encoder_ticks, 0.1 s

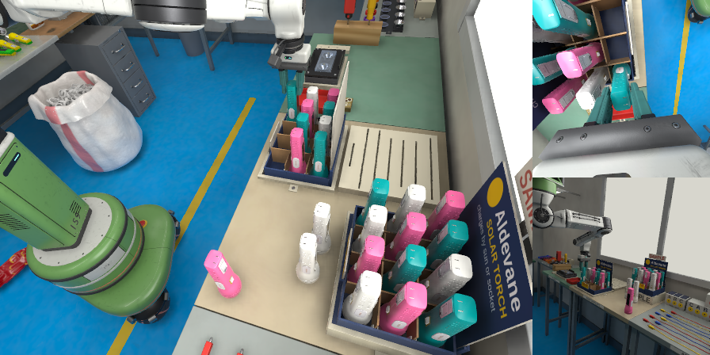R joints 31 92 -114 104 86 -66 4, 851 94 139, 0 0 -100, -93 37 0, 34. Torso joints 519. Base. Camera 786 -618 630, -5 63 -78, 99 -6 -11
2405,3098,754,3232,3029,1294,2099,34,519,0,0,2048

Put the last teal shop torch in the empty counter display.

2403,3085,745,3225,3015,1301,2100,0,519,0,0,2048
